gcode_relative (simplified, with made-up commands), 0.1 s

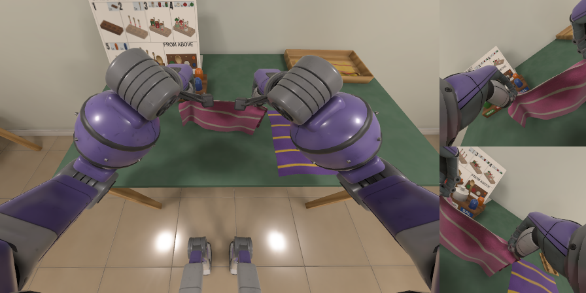R 481 -103 152, 26 -1 -96, 96 -2 26, 0, tips 15 43 123, 19 55 125, 4 53 123, -12 50 121. L 486 84 162, 28 0 -96, -96 1 -28, 0, tips 17 -56 118, 22 -60 125, 5 -48 122, -12 -53 122. Base. Head 0 60. Camera 160 0 454, 50 0 -87, 0 -100 0

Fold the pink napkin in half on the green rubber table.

T1 G91 G1 X1.4 Y0.1 Z4.9 A0.0 B-0.6 C0.0 S0.0
T2 G91 G1 X1.5 Y-0.1 Z3.9 A0.0 B-0.6 C0.0 S0.0
